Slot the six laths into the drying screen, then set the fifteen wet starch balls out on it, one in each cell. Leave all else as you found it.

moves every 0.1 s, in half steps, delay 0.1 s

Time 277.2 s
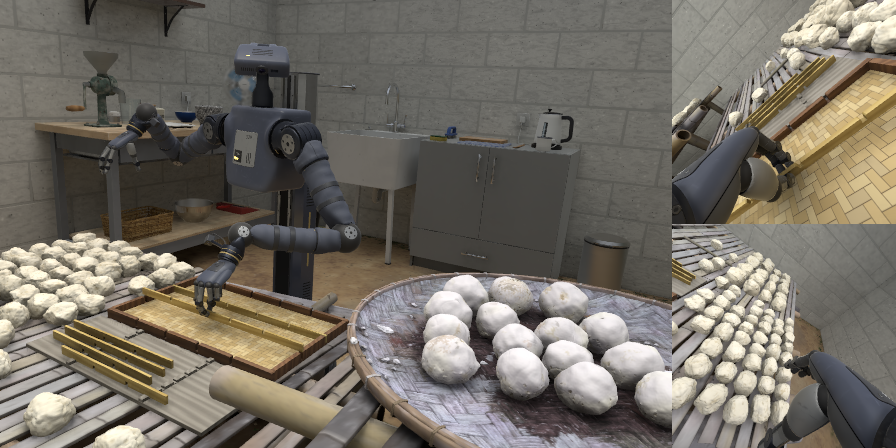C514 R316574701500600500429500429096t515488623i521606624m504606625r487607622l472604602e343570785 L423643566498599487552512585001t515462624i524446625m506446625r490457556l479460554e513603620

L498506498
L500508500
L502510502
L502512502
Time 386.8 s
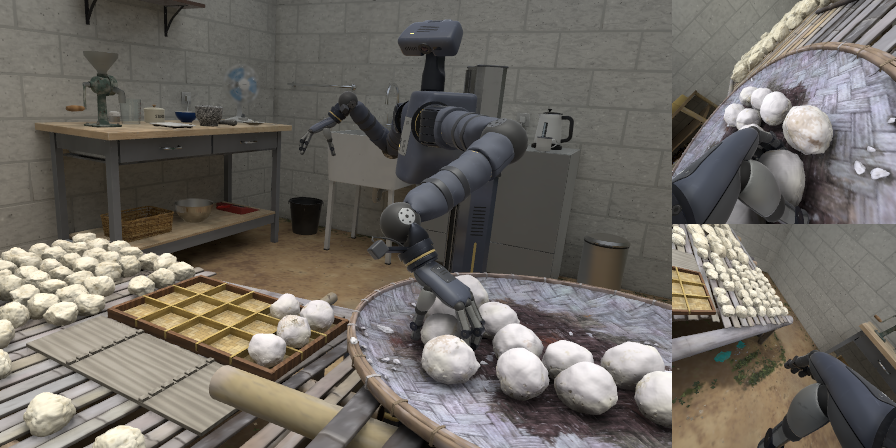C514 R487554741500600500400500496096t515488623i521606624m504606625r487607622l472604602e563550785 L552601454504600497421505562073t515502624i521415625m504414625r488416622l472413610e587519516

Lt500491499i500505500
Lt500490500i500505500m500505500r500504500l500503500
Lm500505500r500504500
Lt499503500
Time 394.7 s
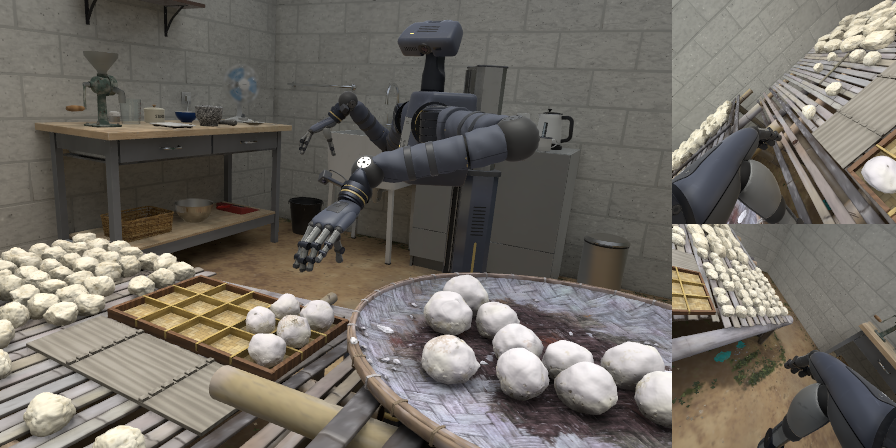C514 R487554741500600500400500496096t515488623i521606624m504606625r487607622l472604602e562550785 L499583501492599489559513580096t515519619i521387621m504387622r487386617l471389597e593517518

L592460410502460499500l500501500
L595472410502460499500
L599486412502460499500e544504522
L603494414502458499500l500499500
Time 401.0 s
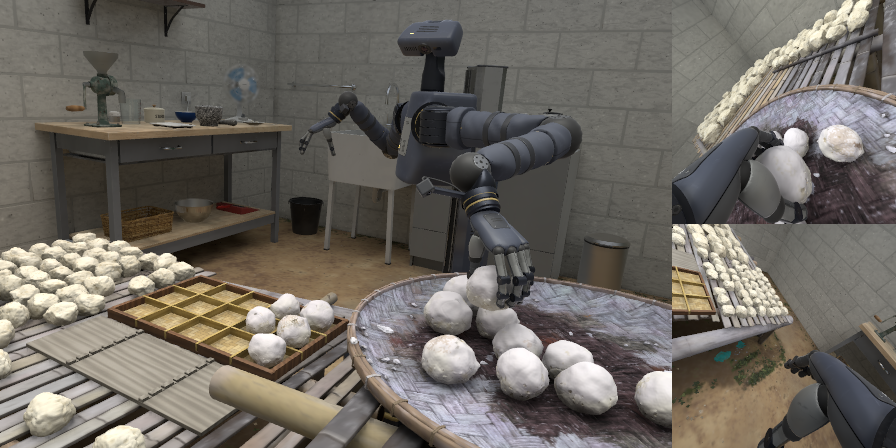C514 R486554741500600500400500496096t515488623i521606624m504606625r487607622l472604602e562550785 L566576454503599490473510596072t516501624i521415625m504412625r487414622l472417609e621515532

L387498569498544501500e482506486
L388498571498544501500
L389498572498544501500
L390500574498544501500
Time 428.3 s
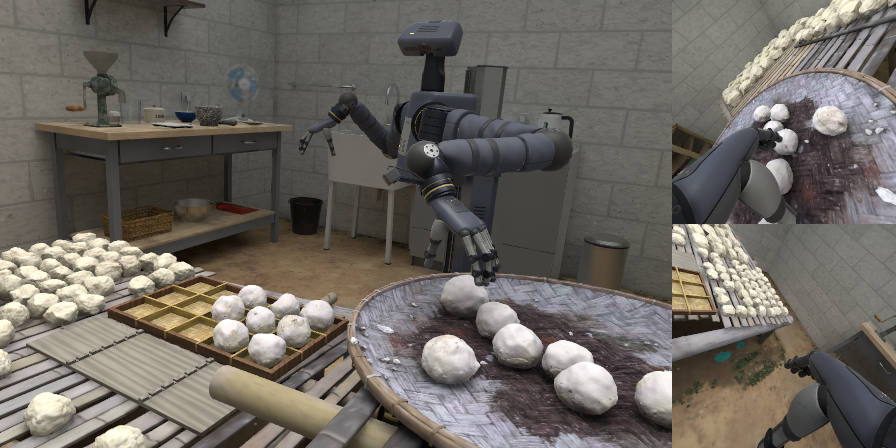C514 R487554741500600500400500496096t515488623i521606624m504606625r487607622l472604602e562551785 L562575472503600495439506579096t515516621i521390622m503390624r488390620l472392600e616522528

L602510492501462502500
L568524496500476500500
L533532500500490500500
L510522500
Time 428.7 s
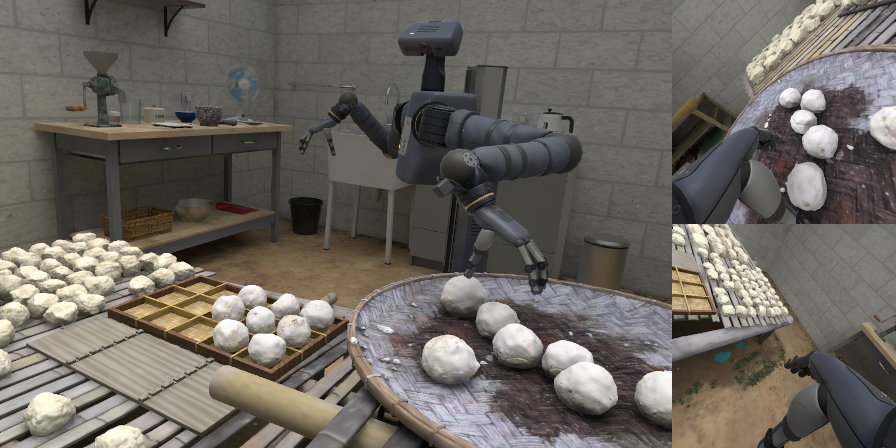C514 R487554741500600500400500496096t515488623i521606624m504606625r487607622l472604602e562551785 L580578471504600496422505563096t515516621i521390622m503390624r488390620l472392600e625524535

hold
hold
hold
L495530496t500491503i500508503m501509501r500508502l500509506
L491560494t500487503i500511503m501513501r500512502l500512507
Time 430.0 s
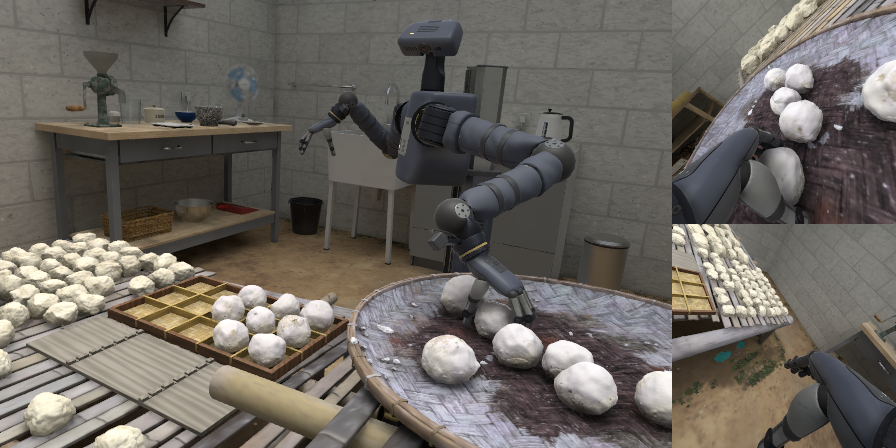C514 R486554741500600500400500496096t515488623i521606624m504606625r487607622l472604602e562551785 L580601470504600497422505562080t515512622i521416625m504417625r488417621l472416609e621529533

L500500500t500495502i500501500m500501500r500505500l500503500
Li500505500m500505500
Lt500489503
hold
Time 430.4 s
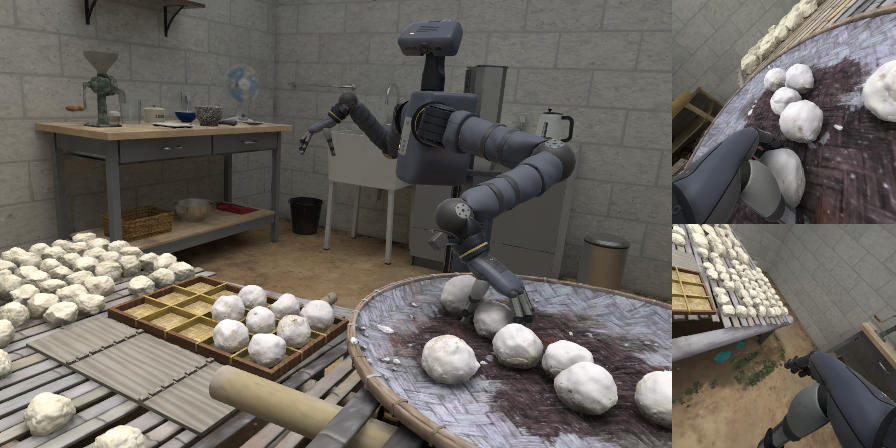C514 R487554741500600500400500496096t515488623i521606624m504606625r487607622l472604602e562551785 L580601470504600497422505562078t515511623i521418626m504419625r488420622l473420609e621529533

Lt500492501
Lt500487500
hold
Lt500494501i500501500m500501500r500502500l500501500
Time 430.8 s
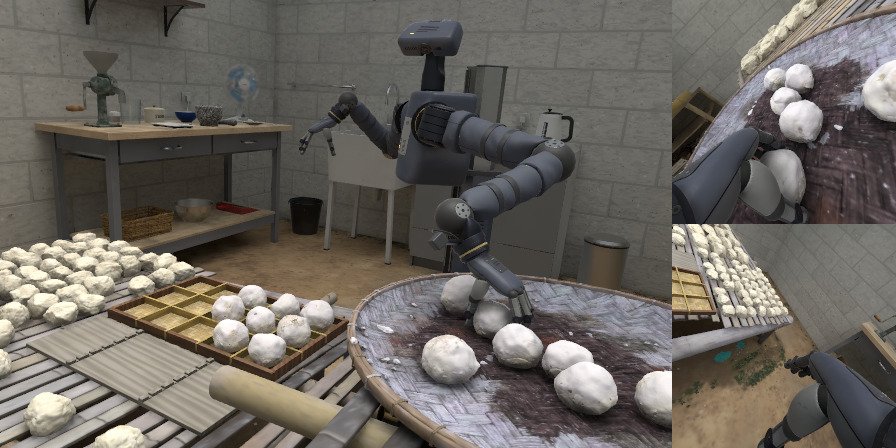C514 R487554741500600500400500496096t515488623i521606624m504606625r487607622l472604602e562551785 L580601470504600497422505562067t515502624i521420626m504421626r488421622l473420609e621529533

Lt500496501i499505500m500504500r500508500l500507500
Lt500491501i499508499m500506499
Lt500487501i499510499m500507499
Lr500503499
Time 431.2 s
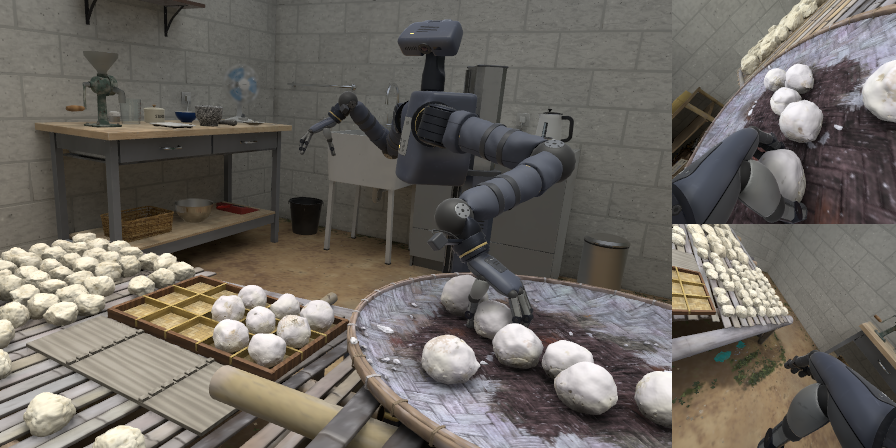C514 R487554741500600500400500496096t515488623i521606624m504606625r487607622l472604602e562551785 L580601470504600497422505562062t516500624i521422626m504422626r487424622l473427609e621529532

Li500508499
hold
Lr501502499
L500494500
L500480500
L501454502r500501500
L501424502
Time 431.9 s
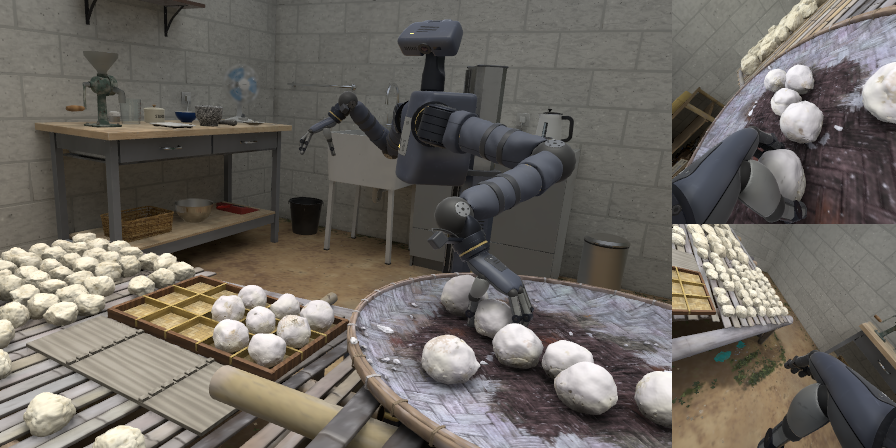C514 R486554741500600500400500496096t515488623i521606624m504606625r487607622l472604602e562551785 L580599470504600497422505562061t516499625i521423625m504423626r488423622l473427609e621529533

L501406502e514484509
L500404500
L500424500
L500462500
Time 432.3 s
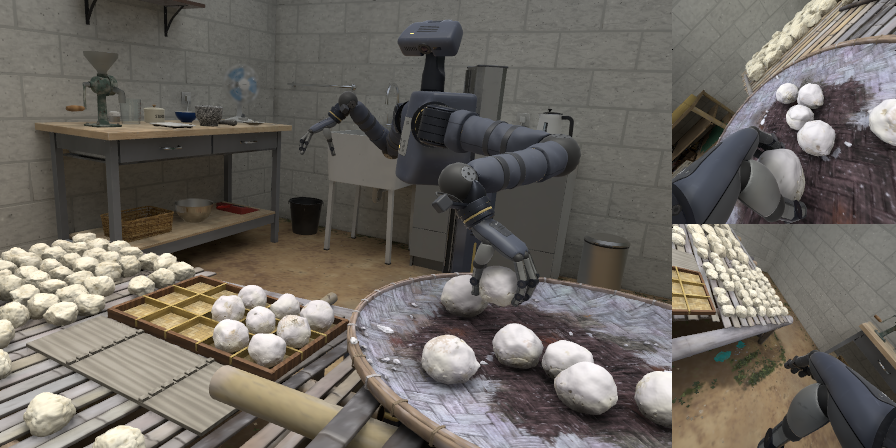C514 R487554741500600500400500496096t515488623i521606624m504606625r487607622l472604602e562551785 L580581470504600497422505562061t515499625i521423625m504423626r487422622l473427609e624525534

hold
hold
L471498505500510500500
L439498509499522498500
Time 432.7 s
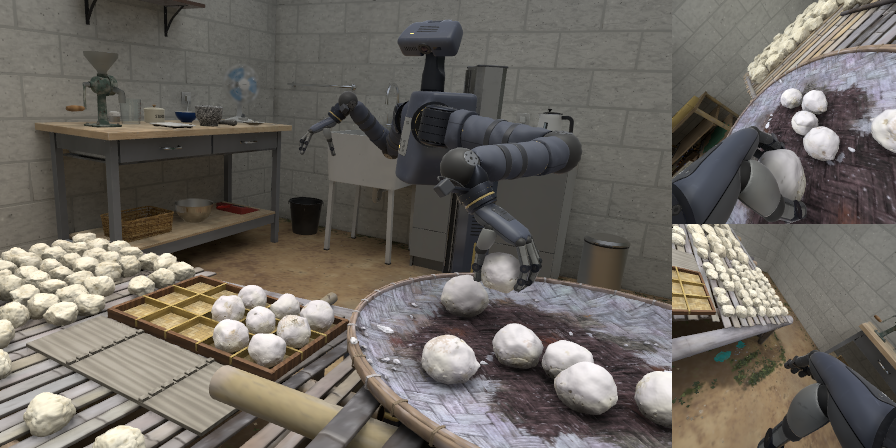C514 R486554741500600500400500496096t515488623i521606624m504606625r487607622l472604602e562551785 L580577470504600497422505562061t515499625i521423625m504423626r487422622l473427609e624524534

L410498514499532498500
L391498518499540498500
L375500525499546498500e452498466
L372500533499548498500e443500465
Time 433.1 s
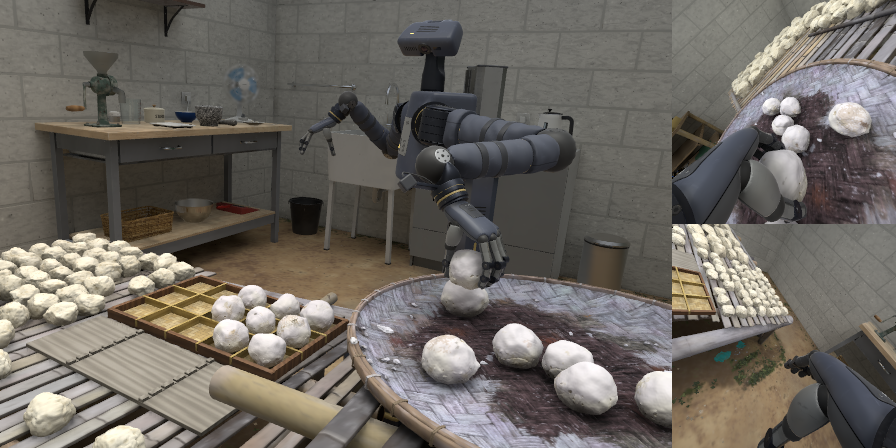C514 R486554741500600500400500496096t515488623i521606624m504606625r487607622l472604602e562551785 L562577473504600495438506578061t515499625i521423625m504423626r487422622l473427609e618522529

L372498537497550500500e443496468
L375496540497548500500e441492469
L374496543498548501500e435496471
L375498548498548501500
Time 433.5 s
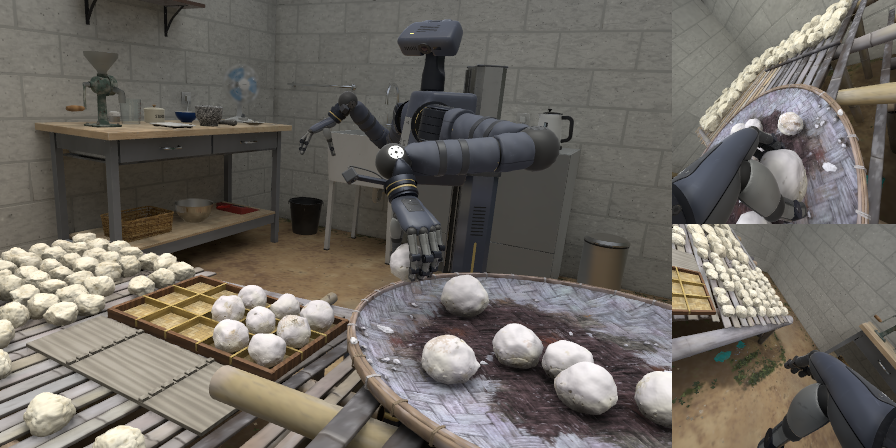C514 R486554741500600500400500496096t515488623i521606624m504606625r487607622l472604602e562551785 L534577480503600492470509595060t515499625i521423625m504423626r487422622l473427609e605521522

L378506551498548501500
L380516551497548500500
L382524553498548501500
L384534553498546501500
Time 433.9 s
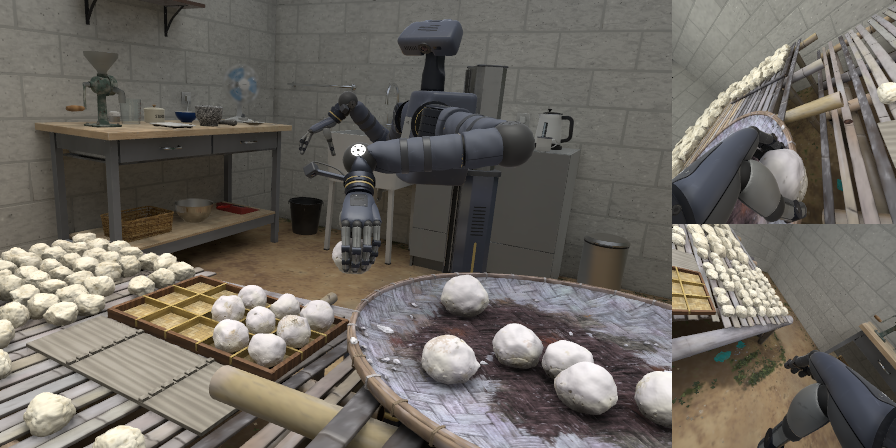C514 R486554741500600500400500496096t515488623i521606624m504606625r487607622l472604602e563551785 L507579491500599490505510599060t515499625i521423625m504423626r487422622l473427609e589519517

L389542555497546502500
L393548557497546502500
L395552557498544501500
L397554559498544501500
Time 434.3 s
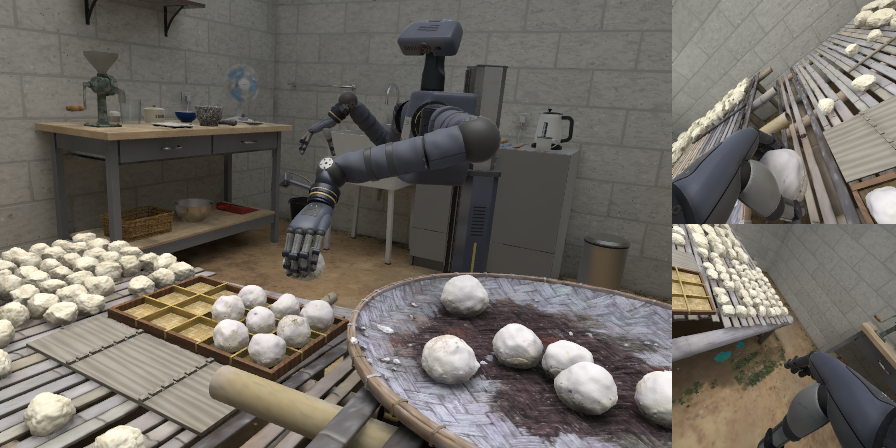C514 R486554741500600500400500496096t515488623i521606624m504606625r487607622l472604602e563551785 L483588503496599489539512591060t515499625i521423625m504423626r487422622l473427609e570518514

L398556561500544503500
L402556563498542504500e412510517
L404556566498542504500e410512524
L404554569498544504500e412514530
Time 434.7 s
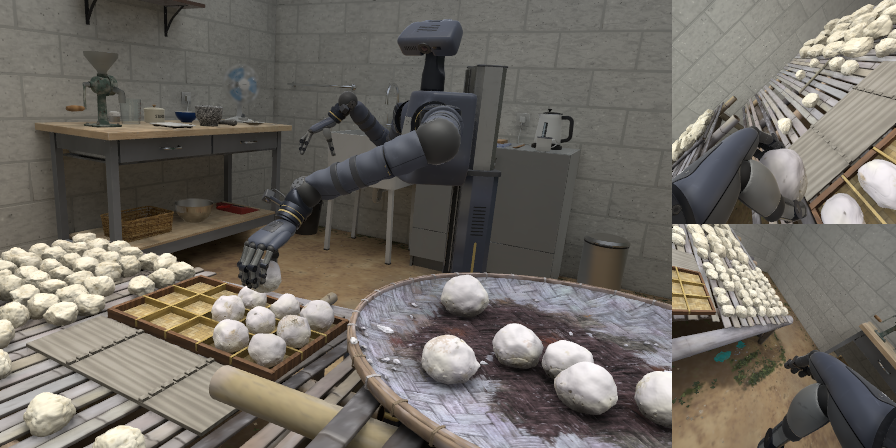C514 R486554741500600500400500496096t515488623i521606624m504606625r487607622l472604602e563551785 L460601516491599490566513574060t515499625i521423625m504423626r487422622l473427609e551520517

L407552573500544503500
L408548578500544503500
L409544582498544504500
L413544584498544504500
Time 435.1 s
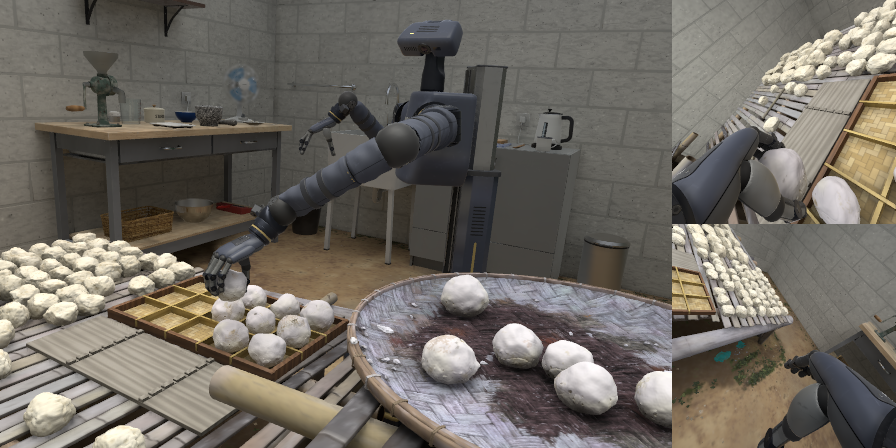C514 R486554741500600500400500496096t515488623i521606624m504606625r487607622l472604602e562551785 L440613532487599493587515548060t515499625i521423625m504423626r487422622l473427609e532525525

L424552578500542503500
L437562566500534503500
L460578540500520503500
L483588518498508501500e475568549
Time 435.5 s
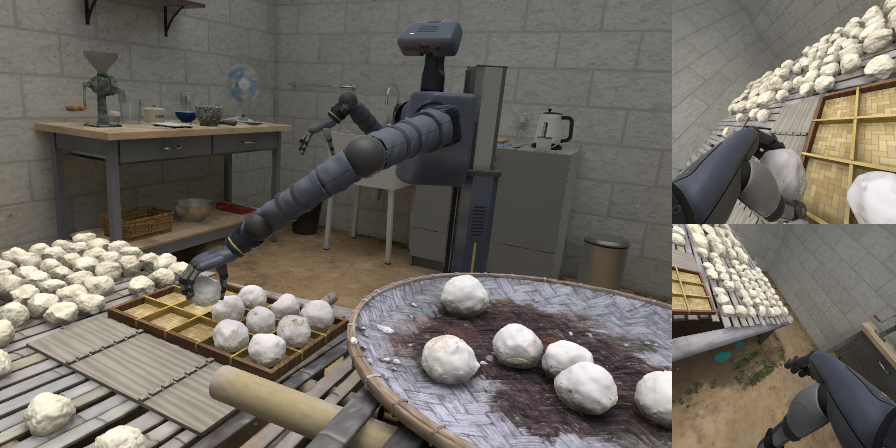C514 R486554741500600500400500496096t515488623i521606624m504606625r487607622l472604602e562551785 L423625550484599497597517519060t515499625i521423625m504423626r487422622l473427609e516534537

L498582501498502501500e484564542
L500566497
L501548494
L502534496
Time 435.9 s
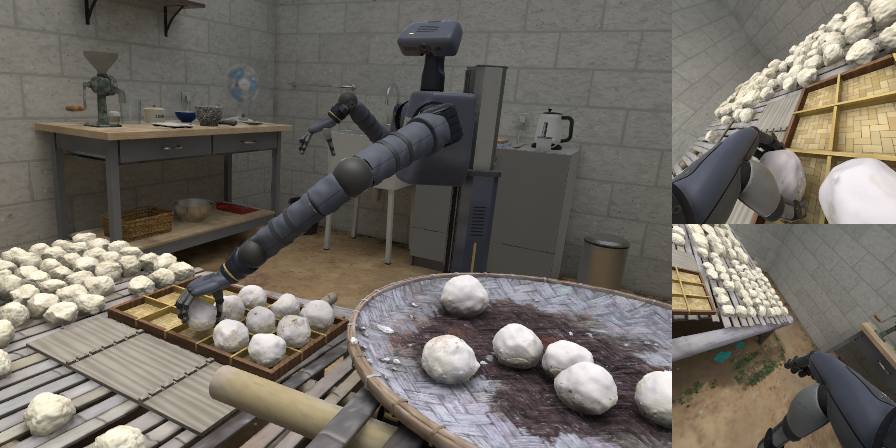C514 R486554741500600500400500496096t515488623i521606624m504606625r487607622l472604602e562551785 L421642552483599497597517515060t515499625i521423625m504423626r487422622l473427609e513547547

L500516497
L500504500
hold
hold
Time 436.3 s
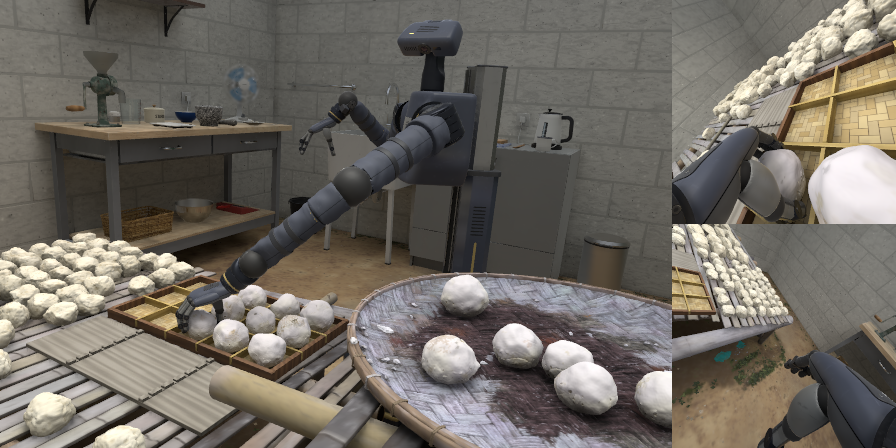C514 R486554741500600500400500496096t515488623i521606624m504606625r487607622l472604602e562551785 L421647552483598497597517515060t515499625i521423625m504423626r487422622l473427609e513552550

hold
L502492499t500495501i500497501m500496500r500494501l499492500
L502470499t500507499i500481500m500481500r500483500l499478497
L500446500t500515497i500471498m500476500r500476500l498471493
L502418499t500518496m500473497r500478499l500476492
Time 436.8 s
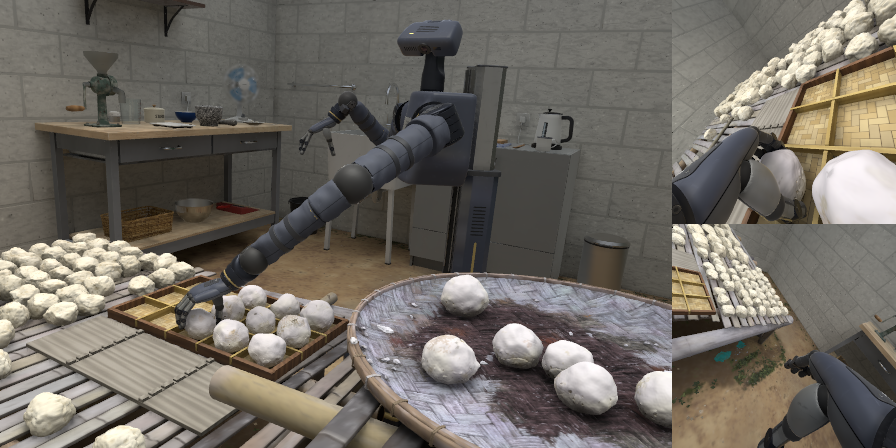C514 R486555741500600500400500496096t515488623i521606624m504606625r487607622l472604602e562551785 L421643552483598497597518515074t515501625i521412626m504411626r487411623l471413608e513550548

L506402495t500512497i500486496m500484497r500484498l501486494
L525400473502496499500t500504499i500495498m500492498r500492498e526412442
L549410452500492497500
L572430430500488497500
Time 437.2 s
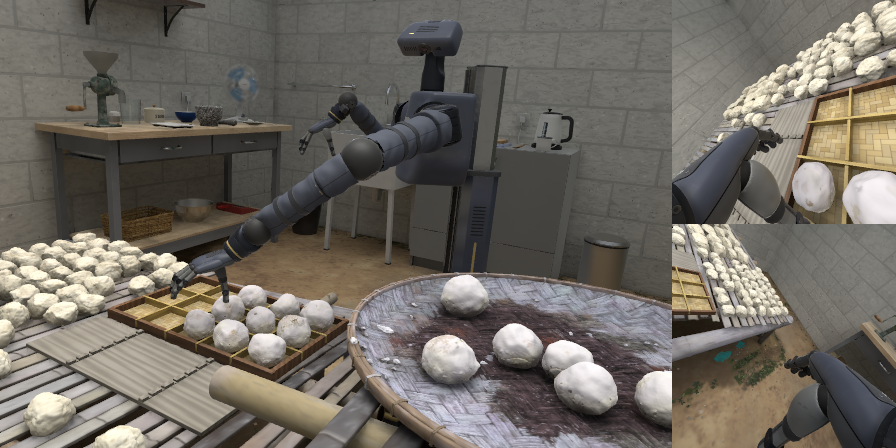C514 R486555741500600500400500496096t515488623i521606624m504606625r487607622l472604602e562551785 L424623548483598497597518517096t515515621i521392623m504391624r487391621l472393601e516534537

L588448418502488496500
L596452414502486496500
L596448419500486497500
L597444426500486497500
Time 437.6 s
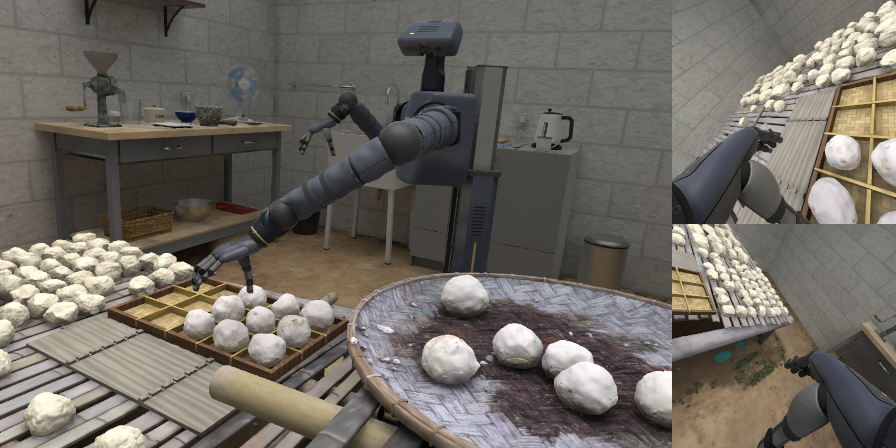C514 R486554741500600500400500496096t515488623i521606624m504606625r487607622l472604602e562551785 L443611531485599495595516527096t515515622i521391623m504391624r487391620l472393601e535523523

L598440430502486496500
L599438432502486496500
L600438433500488497500
L601438435502488499500
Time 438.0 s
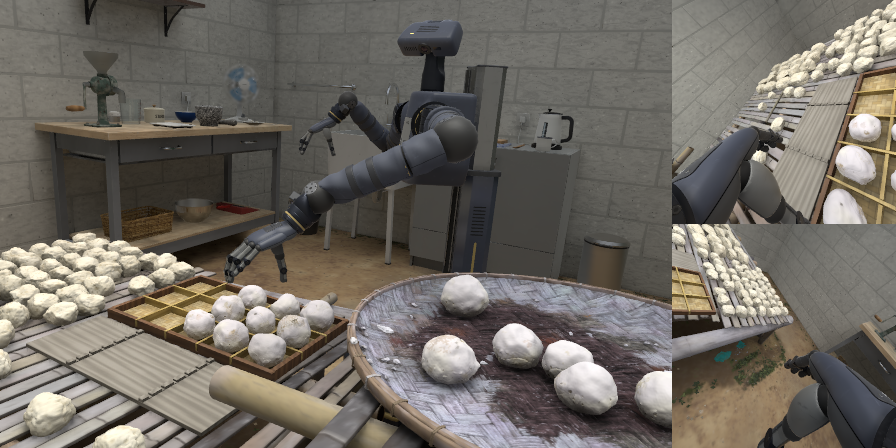C514 R486554741500600500400500496096t515488623i521606624m504606625r487607622l472604602e562551785 L464597516487599495592514537096t515515622i521391623m504391624r487391620l472393601e562519515

L604438435502486499500
L604442435502486496500
L604444435502486496500
L607450433500486497500
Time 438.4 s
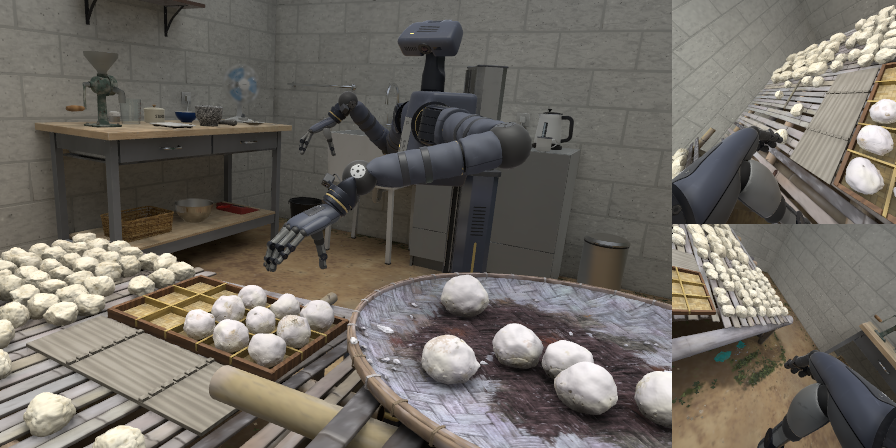C514 R487554741500600500400500496096t515488623i521606624m504606625r487607622l472604602e562551785 L487584502489599495588512546096t515515622i521391623m504391624r487391620l472393601e589520517

L609456432500486497500e595506538
L609466429500486497500
L611478428502486496500
L614490425502484496500e566496540
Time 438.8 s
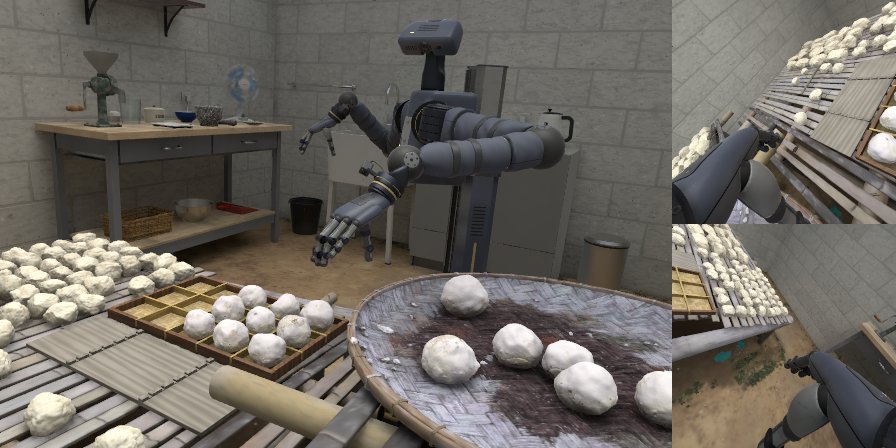C514 R487554741500600500400500496096t515488623i521606624m504606625r487607622l472604602e563550785 L511576487491599494583511555096t515515622i521391623m504391624r487391620l472393601e610521525

L613496427502484499500e558500539
L614500428502484499500e548504536
L617500428500486497500e540502532
L618500430500486497500e531506527
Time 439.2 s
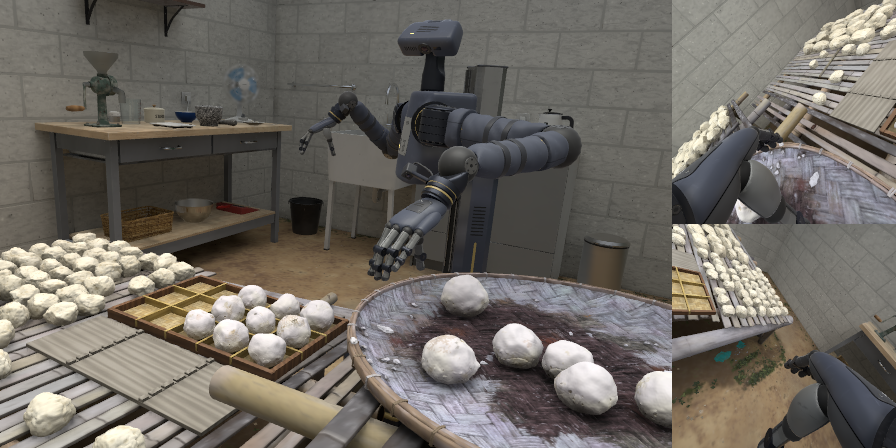C514 R486554741500600500400500496096t515488623i521606624m504606625r487607622l472604602e562551785 L536575471493600495576509565096t515515622i521391623m504391624r487391620l472393601e623521533

L617500433502484496500e527506525
L619500439502484499500e524510525
L620500443500484497500e519510518
L614504451500486497500
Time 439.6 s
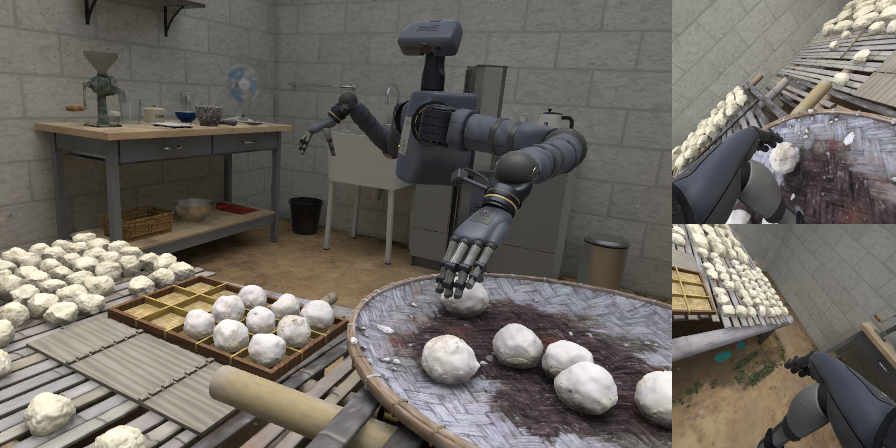C514 R486554741500600500400500496096t515488623i521606624m504606625r487607622l472604602e563551785 L562575457495600495568507573096t515515622i521391623m504391624r487391620l472393601e629522539

L598510460500488497500
L563520474502492499500
L530532490
L508524497
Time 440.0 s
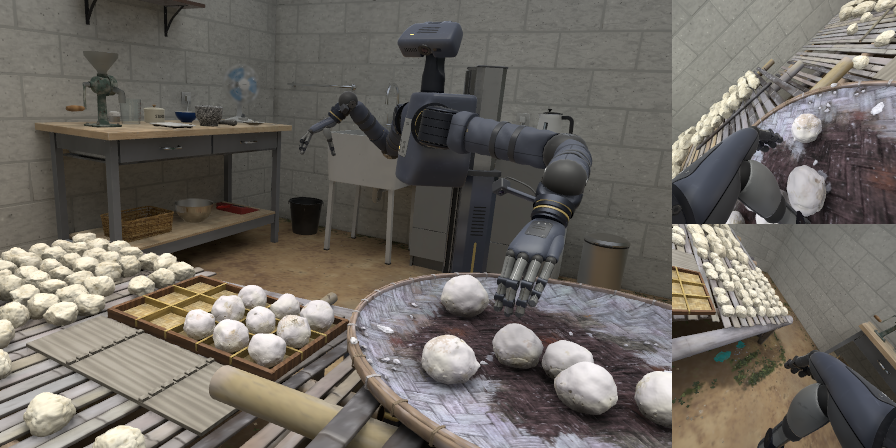C514 R487554741500600500400500496096t515488623i521606624m504606625r487607622l472604602e562551785 L580578450496600496562505578096t515515622i521391623m504391624r487391620l472393601e631525541

hold
hold
hold
hold
L499530498t500496502i500504502m500504502r500505501l500505503
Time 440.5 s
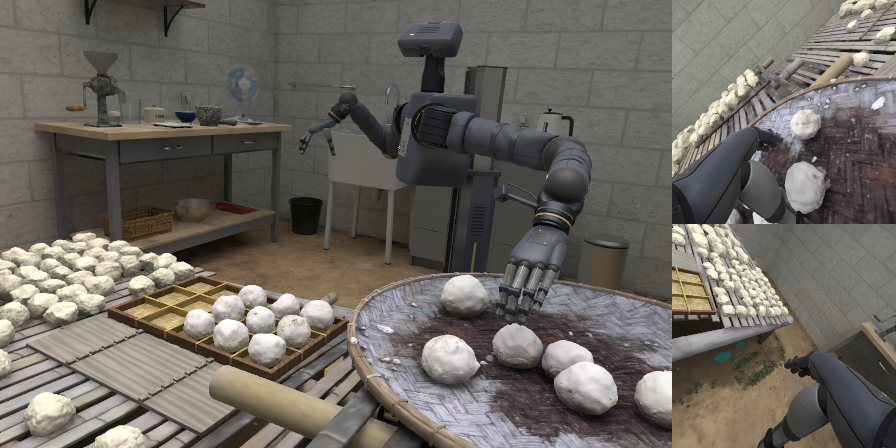C514 R486554741500600500400500496096t515488623i521606624m504606625r487607622l472604602e562551785 L580580450497600496562505578096t515515622i521391623m504391624r487391620l472393601e631527541

L499560498t500488503i500511503m500512502r500512501l500511506
L499576498i500512502m500512501
L500578500t500491501m500512500r500513500l500506503
L501564502t500492500i500511500m500511500r500512500l501507503
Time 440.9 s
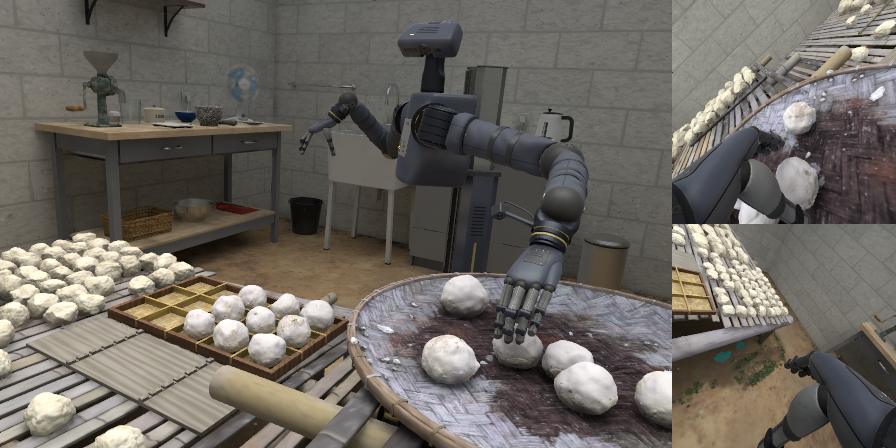C514 R486554741500600500400500496096t515488623i521606624m504606625r487607622l472604602e562551785 L580591450497600496562505578090t515506624i521401625m504400626r487401621l472402606e629532541

L501542502t499488500i500513500m500512500r500513500l501508503
L500520500t499488500i500513500m500512500r500512500l500509502
Lt500489500i500505500m500510500r500505500l500508501
Lt500501500i500506500m500505500r500504500
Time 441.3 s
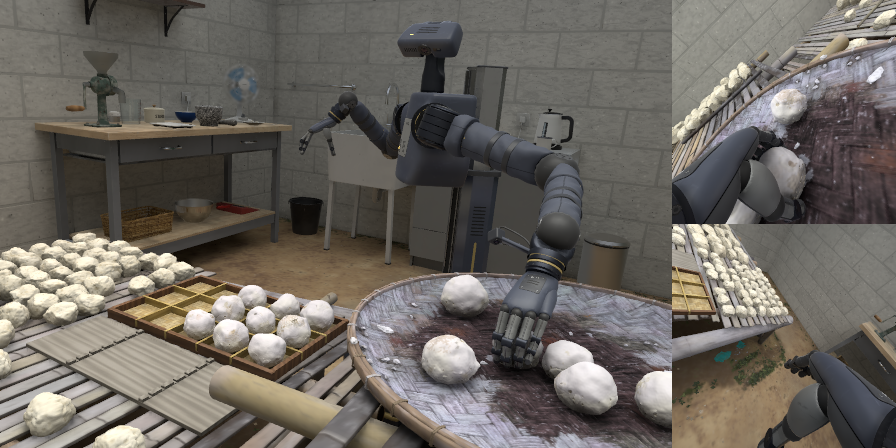C514 R486554741500600500400500496096t515488623i521606624m504606625r487607622l472604602e562551785 L580601450497600496562505578068t515496624i521413625m504413625r487416621l473411609e628537541

Lm500499500l500504500
Lm500499500r500504500l500504500
Li499506500
Ll500502500
L503500500t500499500i499501500r500499500l500499500
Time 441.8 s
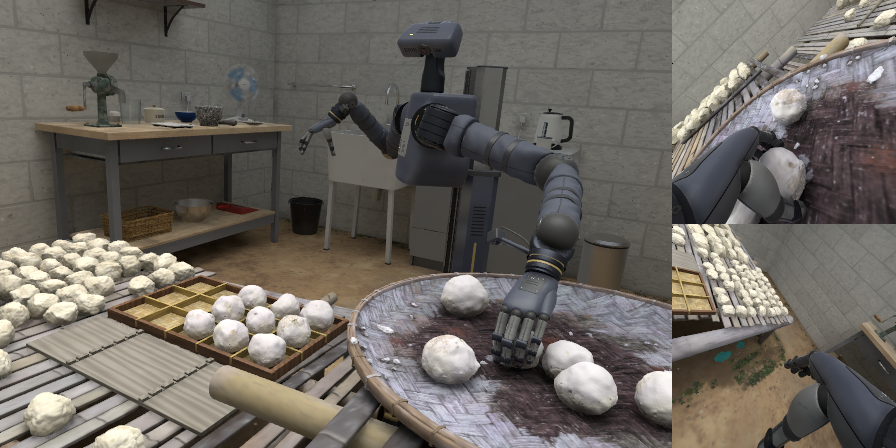C514 R486554741500600500400500496096t515488623i521606624m504606625r487607622l472604602e562551785 L580601450497600496562505578068t515498624i521416625m504413626r487422621l473419609e628537541

Lt500494500i500503500m500502499
Lt500489500i500505500m500503499
L503498500t500486500i500508500m500504499
L500486500r500501500l500501500
L497468500t500487500i499509500m500505500
L497436500l500502500
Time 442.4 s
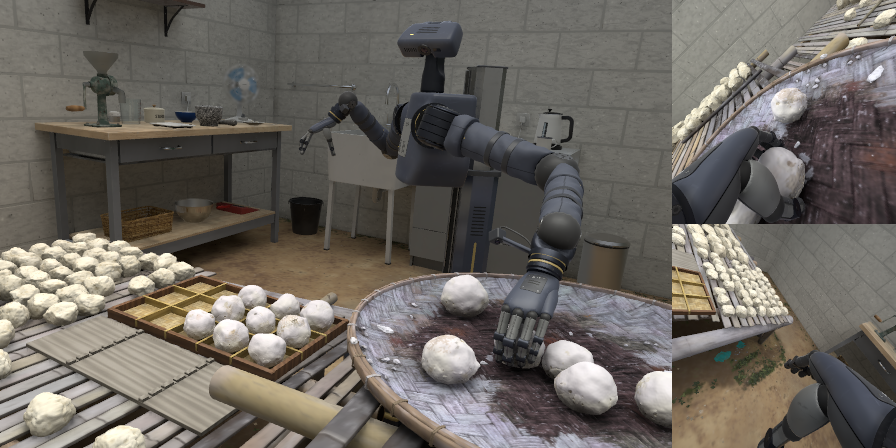C514 R486554741500600500400500496096t515488623i521606624m504606625r487607622l472604602e562551785 L581600450497600496562505578064t515494624i522416625m504414625r487421621l473419609e628536541

L498408501r500502500
L498400501
L498412501m500505499
L500448500
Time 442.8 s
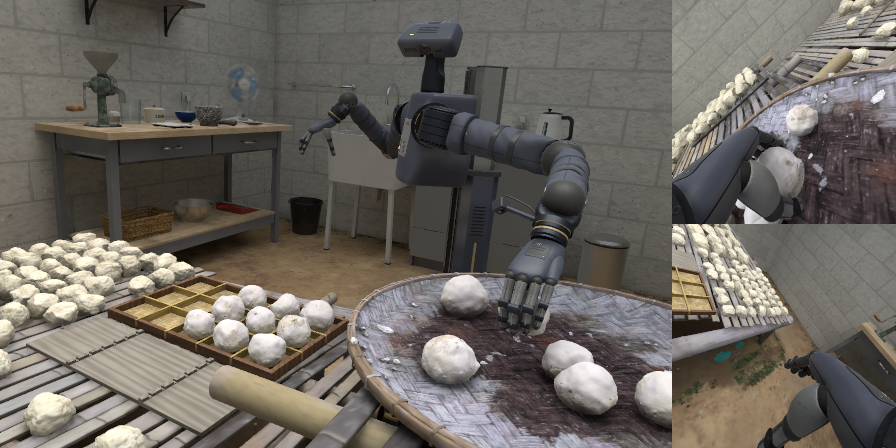C514 R486554741500600500400500496096t515488623i521606624m504606625r487607622l472604602e562551785 L580583450497600496562505578063t515494624i521417626m504415626r487421622l472420609e631528541

L500482500
hold
L500498500
L496498501
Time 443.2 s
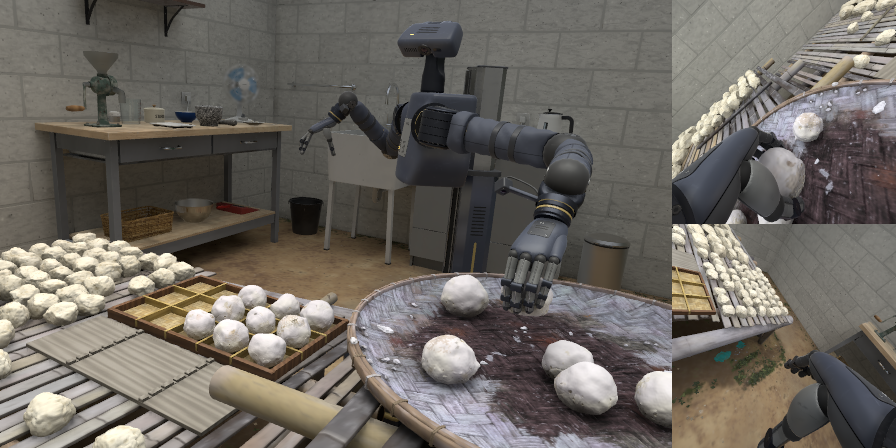C514 R486554741500600500400500496096t515488623i521606624m504606625r487607622l472604602e562551785 L580577450497600496562505578062t515494624i521418626m504415625r487422622l472420609e631525541

L473498508498502501500
L442498517498504501500
L412498527499508498500
L390498534499510498500
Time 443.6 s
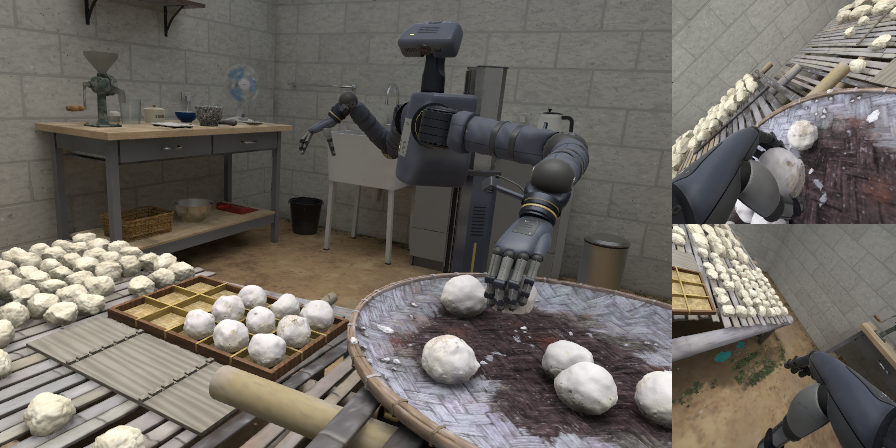C514 R487554741500600500400500496096t515488623i521606624m504606625r487607622l472604602e562551785 L572577452496600496564506577062t515494624i521418626m504415625r487422622l472420609e630524540

L377498544498512501500
L375498550498512504500e468494472
L377498556498512501500e465498471
L379498562498514501500
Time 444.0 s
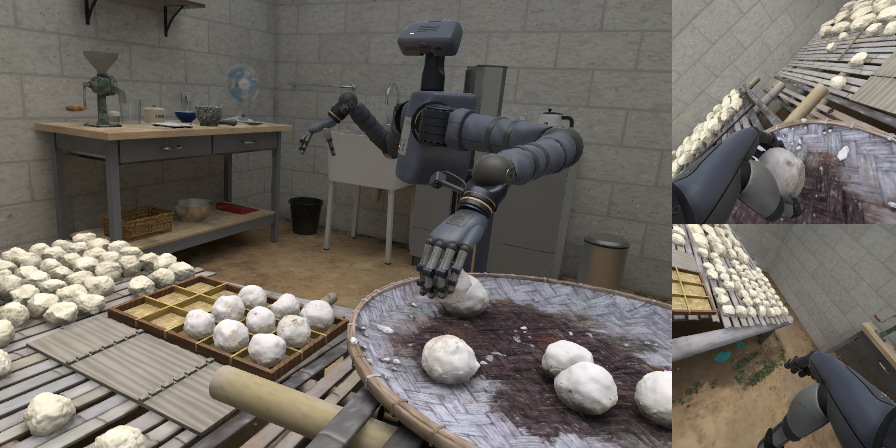C514 R486554741500600500400500496096t515488623i521606624m504606625r487607622l472604602e562550785 L545577462495600495570507571062t515494624i521418626m504415625r487422622l472420609e625521535

L381502568498514501500
L383502572500512503500
L389508575500512503500e450504468
L392514580500512503500e446508469
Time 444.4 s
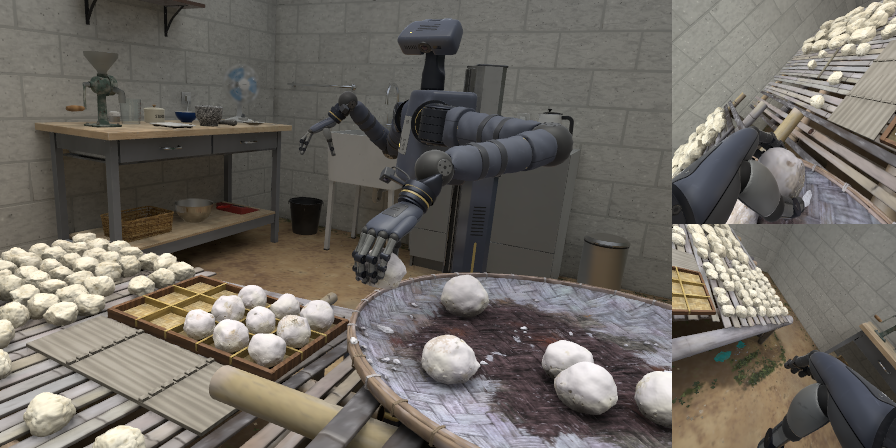C514 R486554741500600500400500496096t515488623i521606624m504606625r487607622l472604602e563550785 L520578476494600495577508563062t515493624i521418626m504415625r487422622l472420609e616520528

L395520583498512501500e437506467
L397524586498512501500e430502468
L401530588500512503500e421502470
L404532589500512503500e415496472
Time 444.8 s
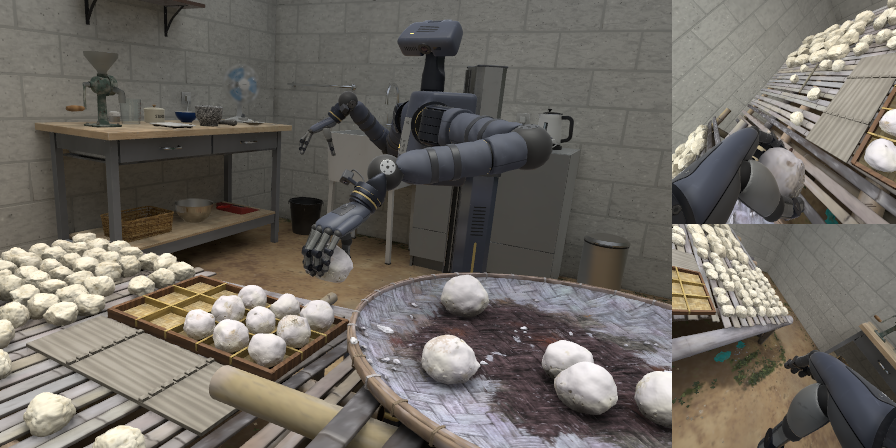C514 R486554741500600500400500496096t515488623i521606624m504606625r487607622l472604602e562551785 L497583495492600494582510556062t515493624i521418626m504415625r487422622l472420609e602521521

L406534592500512503500e403494476
L410536594498512501500e397492481
L413536597498512501500
L416538597500512503500
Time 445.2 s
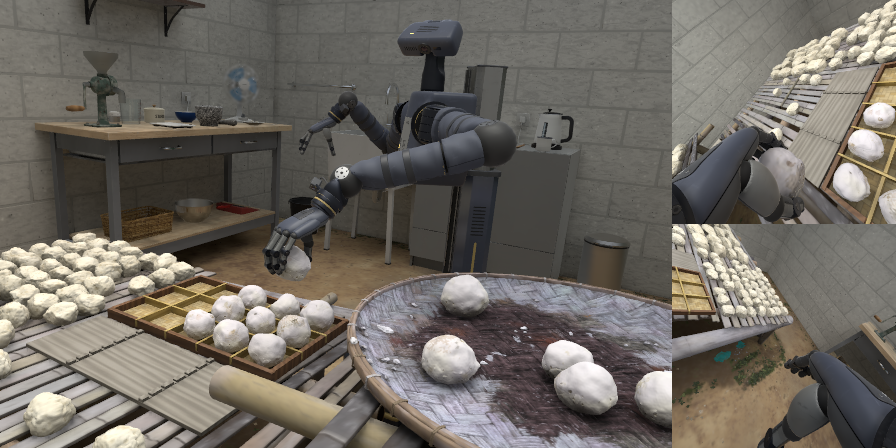C514 R486554741500600500400500496096t515488623i521606624m504606625r487607622l472604602e562551785 L477591515490599494587511548062t515493624i521418626m504415625r487422622l472420609e581520515

L418540600500510503500
L421540601500510503500
L425540603500512503500e380504524
L427538606500512503500e383506534
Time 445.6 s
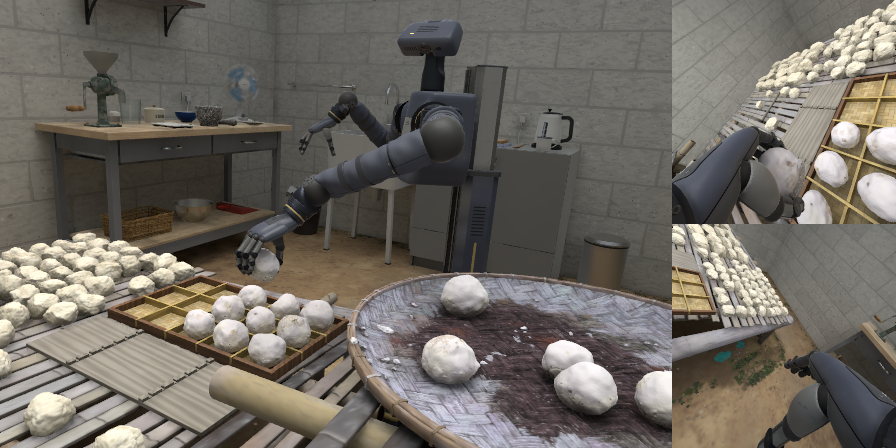C514 R486554741500600500400500496096t515488623i521606624m504606625r487607622l472604602e562551785 L459600536488599495590513541062t515493624i521418626m504415625r487422622l472420609e555519516

L430538609498512501500e387516543
L434538611498512501500e392524553
L438538613500512503500e399526559
L442534615500512503500e407530566
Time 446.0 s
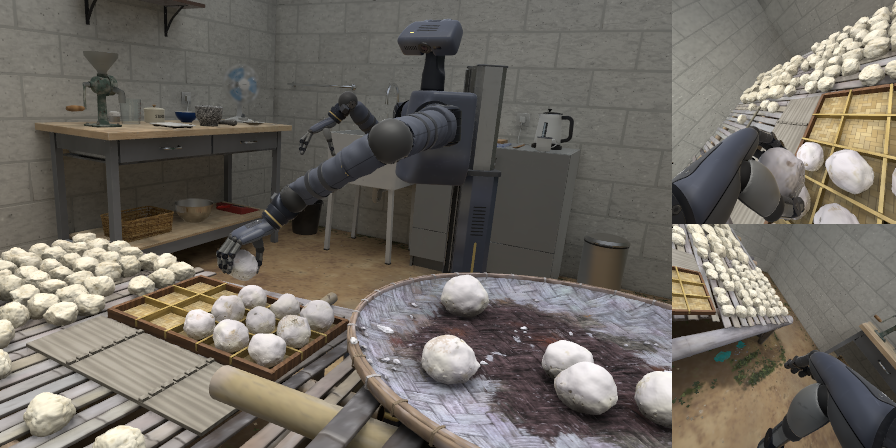C514 R486555741500600500400500496096t515488623i521606624m504606625r487607622l472604602e563551785 L444609560487599495594514532062t515493624i521418626m504415625r487422622l472420609e530522525

L448532620500512503500e413534574
L452530622500512503500e423532577
L458526626500512503500e431532581
L462526625500512503500e437534586
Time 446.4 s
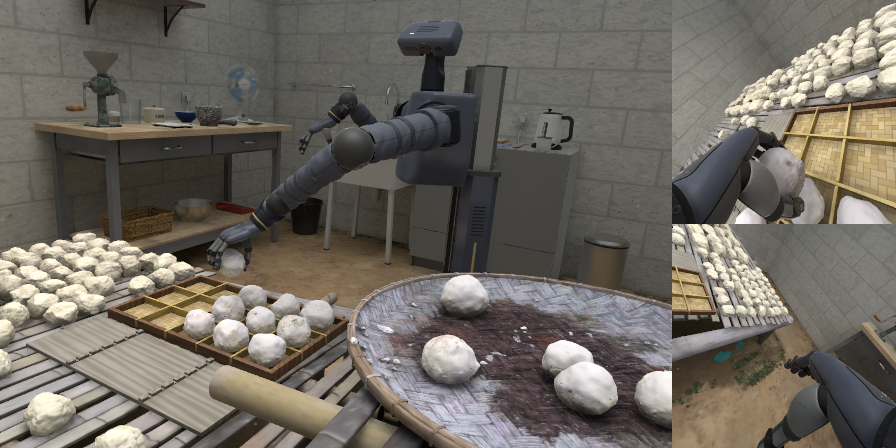C514 R486554741500600500400500496096t515488623i521606624m504606625r487607622l472604602e562551785 L433617586485599496596516523062t515493624i521418626m504415625r487422622l472420609e512529541

L469536617500510503500e448540587
L478550603500510503500e460550586
L485572567e479556571
L495588529e494562555
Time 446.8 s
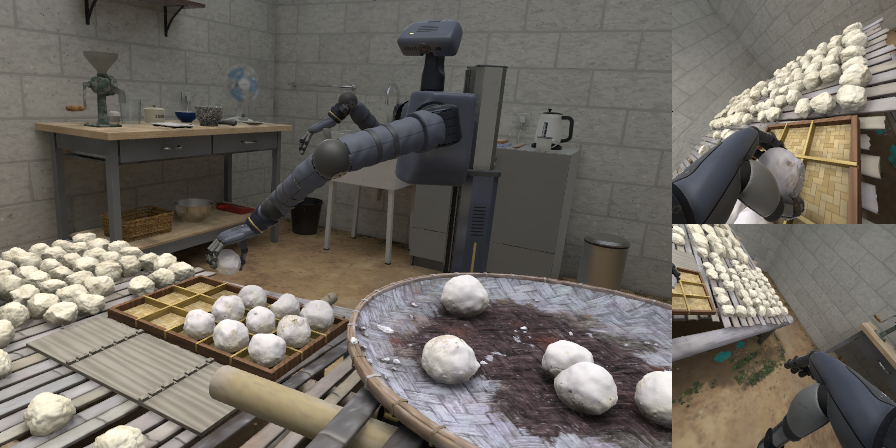C514 R486554741500600500400500496096t515488623i521606624m504606625r487607622l472604602e562551785 L426627611483599497597517516062t515494624i521418626m504415625r487422622l472420609e500538559

L499586506e505558539
L502570499e507548530
L500550497
L502536499
